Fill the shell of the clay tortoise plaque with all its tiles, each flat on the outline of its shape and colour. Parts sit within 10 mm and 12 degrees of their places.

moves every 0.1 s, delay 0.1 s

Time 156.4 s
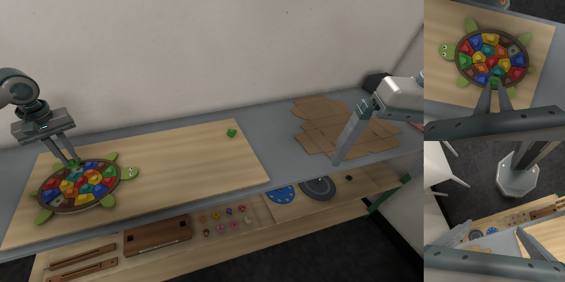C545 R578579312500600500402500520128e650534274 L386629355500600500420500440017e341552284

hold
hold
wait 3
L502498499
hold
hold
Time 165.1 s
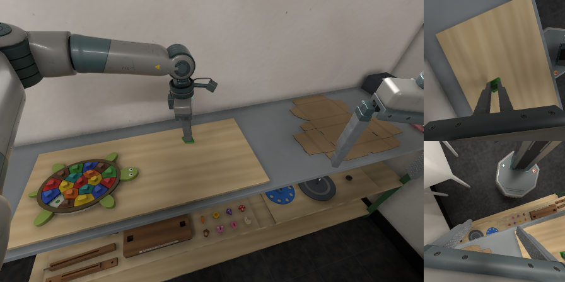C545 R577580311500600500402500520128e650534274 L472622375500600501521501402017e391537339

L421498454499448500500
L421499454499448500500
L421499455499448500500
L422500455499448500500e435512434
L422501455499448501500e438516428
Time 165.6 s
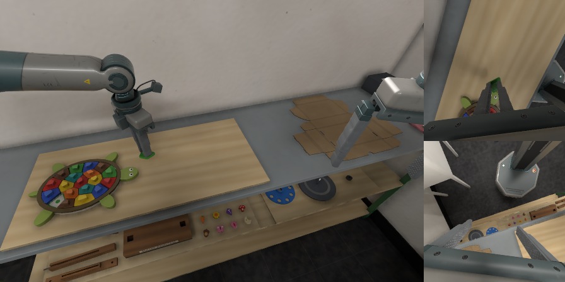C545 R577580312500600500402500520128e650534274 L439622356501600501582500442017e361540316

L422502454499448501500e444521423
L422503454499448501500e449524416
L422504455499448501500
L423504455499449501500
L429505459499453501500
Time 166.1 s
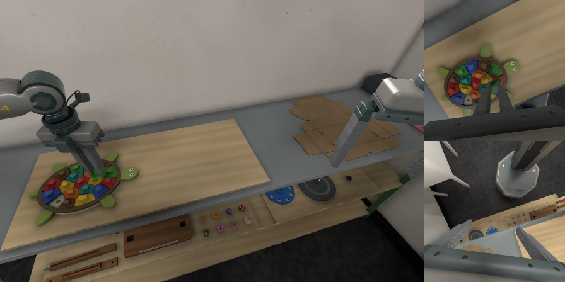C545 R577580312500600500402500520128e650534274 L407623338501600500599499514017e340551280

L438505464500459501500
L453506472500469501500
L467507481500478501500
L482514489499488501500
L492520495
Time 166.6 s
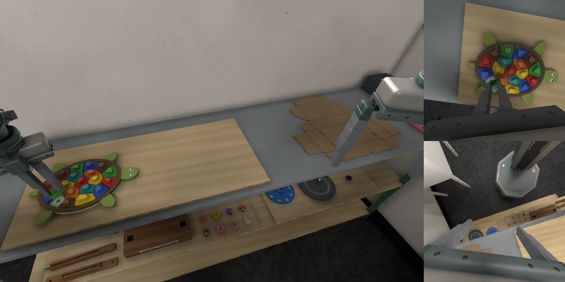C545 R578580312500600500402500520128e650534275 L386626326501600501581499559017e335560257

L498518497
hold
hold
hold
L500499499
